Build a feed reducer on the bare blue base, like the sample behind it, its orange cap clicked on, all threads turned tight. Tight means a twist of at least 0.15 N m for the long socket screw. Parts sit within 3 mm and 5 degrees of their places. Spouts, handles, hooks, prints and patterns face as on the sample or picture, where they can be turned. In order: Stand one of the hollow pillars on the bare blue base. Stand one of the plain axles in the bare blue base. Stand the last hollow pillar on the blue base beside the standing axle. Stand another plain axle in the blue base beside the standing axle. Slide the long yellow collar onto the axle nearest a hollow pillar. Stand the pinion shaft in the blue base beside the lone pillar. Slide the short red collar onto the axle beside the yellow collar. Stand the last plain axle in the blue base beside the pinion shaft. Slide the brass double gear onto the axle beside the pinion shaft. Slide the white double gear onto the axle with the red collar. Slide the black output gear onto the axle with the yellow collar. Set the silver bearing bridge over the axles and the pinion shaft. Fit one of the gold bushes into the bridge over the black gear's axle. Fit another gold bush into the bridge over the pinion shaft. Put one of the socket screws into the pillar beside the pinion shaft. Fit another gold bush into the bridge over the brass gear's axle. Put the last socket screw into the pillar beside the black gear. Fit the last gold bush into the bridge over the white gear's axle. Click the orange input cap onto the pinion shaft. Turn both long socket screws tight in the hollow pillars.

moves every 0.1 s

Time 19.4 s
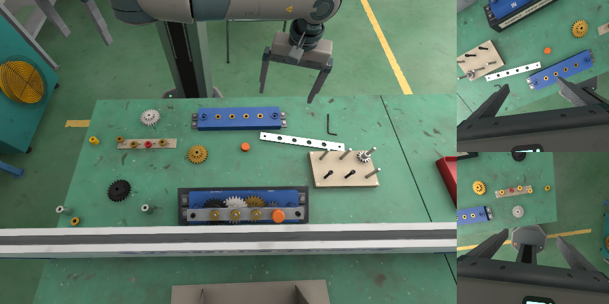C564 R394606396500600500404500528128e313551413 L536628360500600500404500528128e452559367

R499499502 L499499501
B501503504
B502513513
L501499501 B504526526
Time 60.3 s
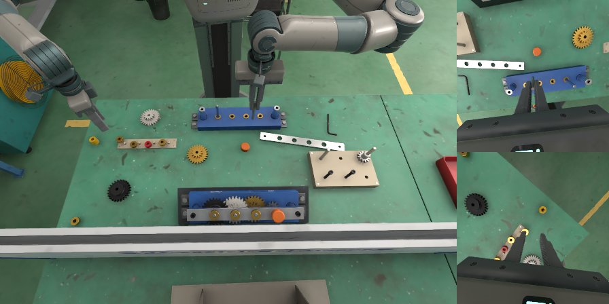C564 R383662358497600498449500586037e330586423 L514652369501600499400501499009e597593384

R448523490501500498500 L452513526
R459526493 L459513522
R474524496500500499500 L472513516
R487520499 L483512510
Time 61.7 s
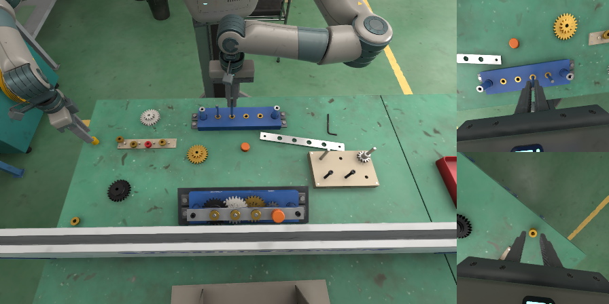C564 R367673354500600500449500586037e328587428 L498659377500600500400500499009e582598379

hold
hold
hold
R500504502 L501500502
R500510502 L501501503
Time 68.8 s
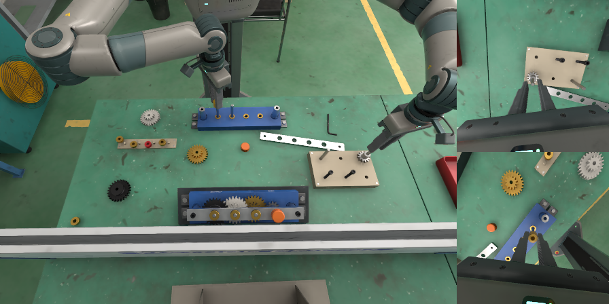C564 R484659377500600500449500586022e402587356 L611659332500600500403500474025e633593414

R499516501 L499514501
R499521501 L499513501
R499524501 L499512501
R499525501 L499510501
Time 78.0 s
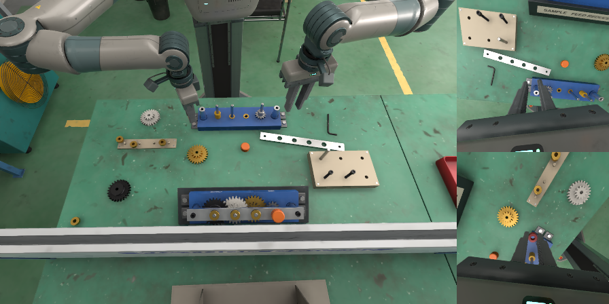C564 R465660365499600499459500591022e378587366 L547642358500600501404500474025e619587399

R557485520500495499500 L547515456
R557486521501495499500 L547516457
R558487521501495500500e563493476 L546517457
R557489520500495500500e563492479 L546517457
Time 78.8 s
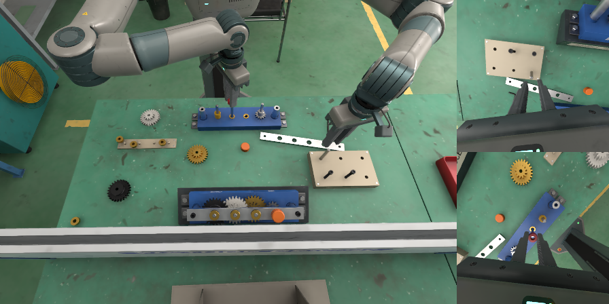C564 R497656377499600500450500587022e415585353 L574653333499600501404499473025e623592403

R505509504 L505509494
hold
R499501501
hold
hold
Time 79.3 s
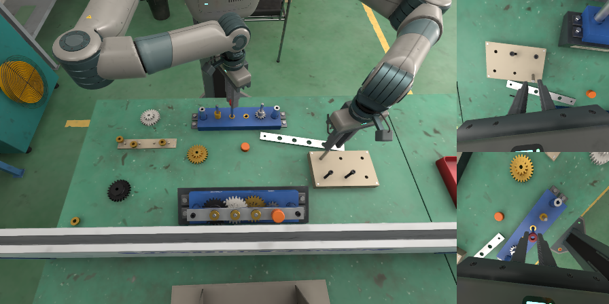C564 R498658377500600500450500586022e417587353 L575655332500600500404500473025e623593403

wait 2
R498499500 L497498501
hold
R498500501
L498499501
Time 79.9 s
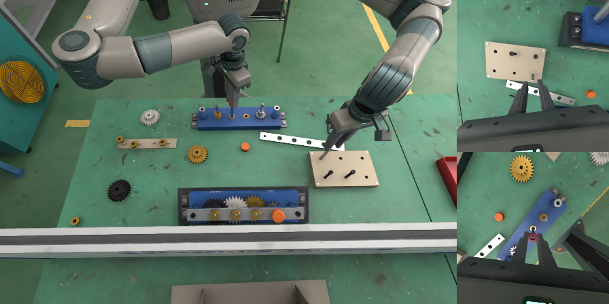C564 R498658377500600500450500586022e417587353 L575655332500600500404500473025e622593403

hold
R499499501
hold
L499501501
R499500501500499500500 L500506500500501500500
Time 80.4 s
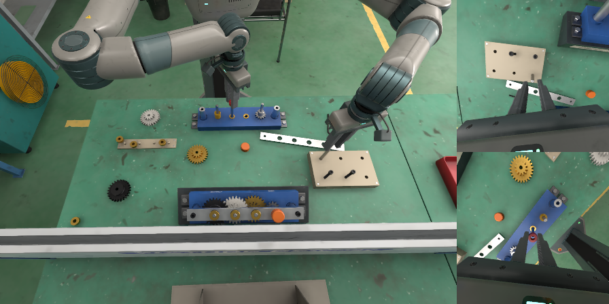C564 R498658377500600500450500586022e417587353 L575655332500600500404500473025e622593403

R499503501 L500510499
R499505501 L500513500
R499508501 L500514500
R499510501 L500514501
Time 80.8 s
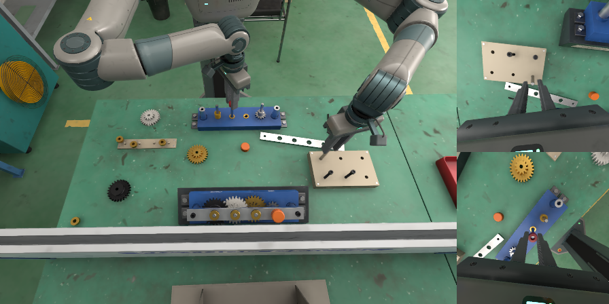C564 R498660377500600500449500586022e417588353 L575660332500600500403500474025e622595403

R499513501 L499513501
R499517501 L499513501
R499521501 L499513501
R499524501 L499512501
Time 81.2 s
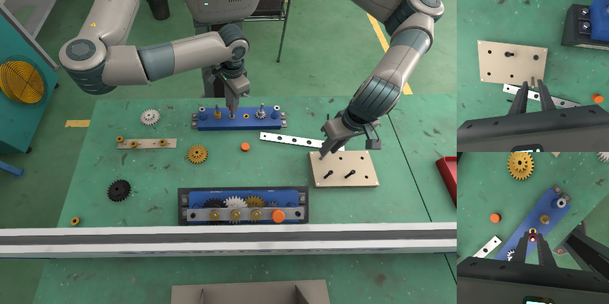C564 R497666377500600500449500586022e417592354 L575665332500600500403500474025e622598403

R500525501 L499509501
R499525501 L499505501
R499524501 L499503501499500500475
R499519501
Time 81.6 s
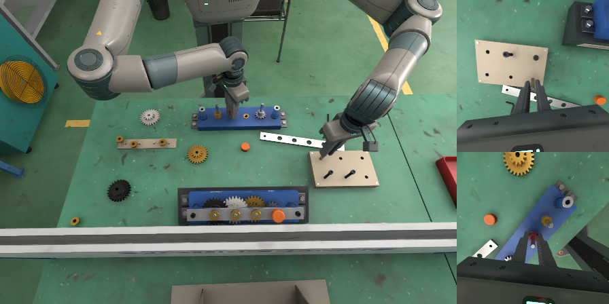C564 R498674377500600500449500586022e417598354 L575667332500600500403500474009e622599403

R499513501
R499507501 L499500501500500500500
hold
hold
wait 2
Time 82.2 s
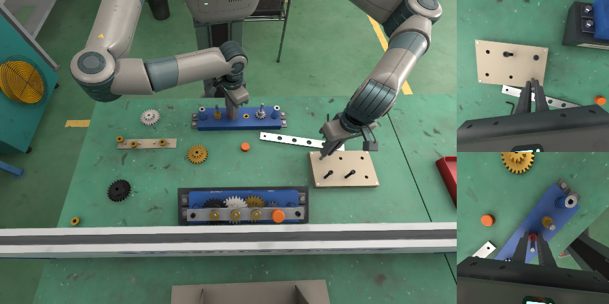C564 R497677377500600500449500586022e417600354 L575667332500600500403500474009e622599403

R499501501500500500517 L499490501
R499499501 L499479501
R500490501 L498462501500499500500
R500478501e501484498 L496450503500498500500
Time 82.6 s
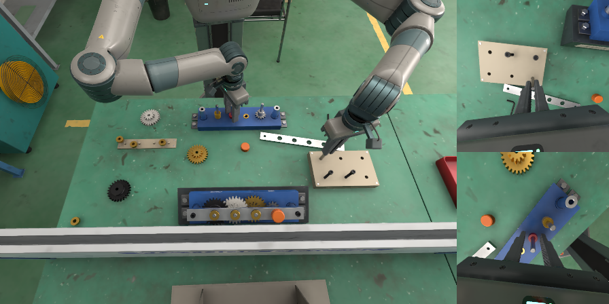C564 R497677377500600500449500586039e417600354 L575662331500600500403500474009e622597403

R499463501e500473497 L488444510500496500500
R498451500500501500500 L479445517500495500500e497473495
R493443496500502500500 L467457526500495500500
R487440490500502500540 L457470533500495500500
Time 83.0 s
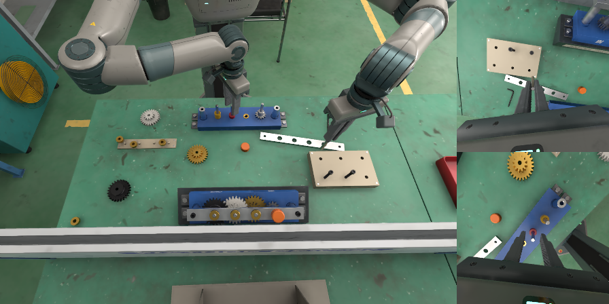C564 R497663377500600500450500586039e416589353 L570645335500600499405499469009e622588402

R476448480500502500540 L450487538501495500500
R466459471500502500540 L447498540501495500500
R457475463500502500540 L447506540501495500500
R453488459500502500540 L447511541501495500500
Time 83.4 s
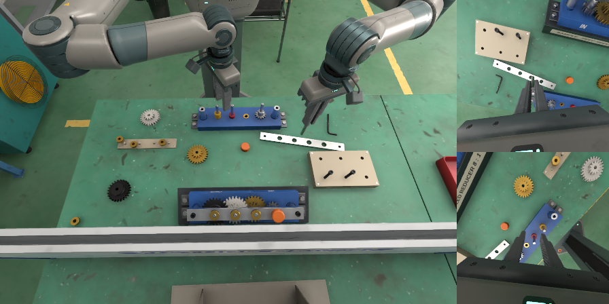C564 R488648368500600500452500588039e404580356 L553643347500600499407500464009e619587399

R450500457500502500540 L448513541501494500500e481508485
R451506457500501500535 L448514540501494501500
R451511457500501500500 L448514540501494501500
R452512458e462507518 L448514540500495501500
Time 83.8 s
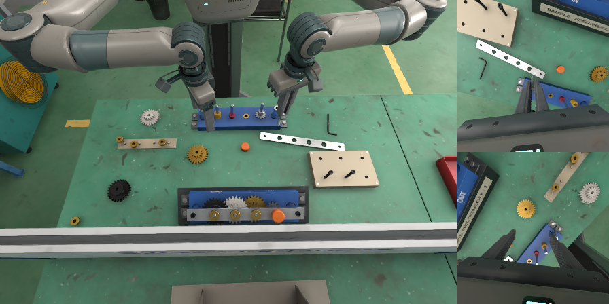C564 R473649353501600500453500588092e388582361 L536647360500600500409500457009e612590394

R457513462499502501500 L449516540500495500500
R463513467 L451517540500495500500
R474513477 L455516536501495500500
R484512486 L463516530500496501500
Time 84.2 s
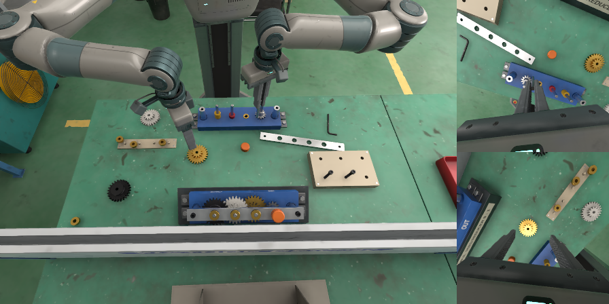C564 R460654341500600500455500589092e378584366 L519653372501600499412500452009e601594387

R493508494 L474515522
R498504498 L485514514500498501500
L493509507
R501499501500500500500
